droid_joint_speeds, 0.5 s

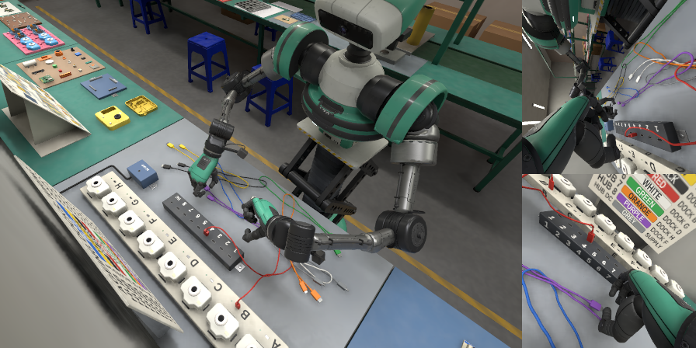R joints 30 45 -41 118 29 -72 38, 474 -142 37, -1 0 -100, 97 23 -1, 11, tips 17 28 107, 18 65 108, 6 43 74, -10 40 66, -22 39 60. L joints 43 33 -23 93 96 -91 -116, 503 104 163, 45 -52 -73, 74 67 -2, 14, tips 17 -27 107, 17 -67 108, 6 -43 74, -10 -40 66, -21 -39 59. Torso joints 274. Base. Camera 748 404 796, -46 -49 -74, -77 64 6

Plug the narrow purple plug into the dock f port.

[-0.05, 0.00, -0.03, -0.05, -0.06, 0.10, -0.01, 0.88, 0.000, 0.000, 0.000, 0.000, 0.000, 0.000, 0.000, 0.000, 0.000, 0.000, 0.000, 0.000, 0.000, 0.000, 0.000, 0.00, 0.00, 0.00, 0.00, 0.00, 0.00, 0.00, 0.86, 0.000, 0.000, 0.000, 0.000, 0.000, 0.000, 0.000, 0.000, 0.000, 0.000, 0.000, 0.000, 0.000, 0.000, 0.000, 0.000, 0.000, 0.000, 0.000]
